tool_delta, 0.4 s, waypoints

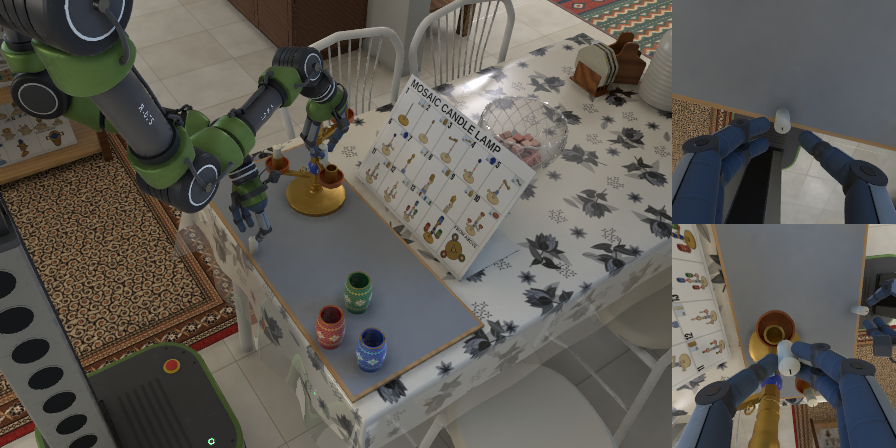R 6 891 1089, -2 100 -1, -84 -2 -53, 11, tips 0 -13 145, 12 16 146, -12 15 146. L -150 1040 977, 0 100 0, 67 0 -74, 28, tips 0 23 145, 12 -22 146, -12 -22 147. Base. Camera 1892, 2 72 69, 100 -3 0

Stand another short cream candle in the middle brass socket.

R513484509494500500489t500506498i500493498m500495498 L501500533500500500501t500501500i500500500m500500500 B500500500
